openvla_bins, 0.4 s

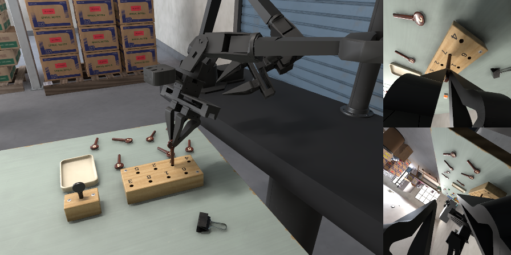R 82 -106 705, -90 43 10, 41 90 -18, 34. L -38 27 582, -35 92 17, 61 36 -71, 5. Camera 381, -1 -89 -45

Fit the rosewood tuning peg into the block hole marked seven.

128 128 128 128 128 128 132 128 130 129 128 128 127 0
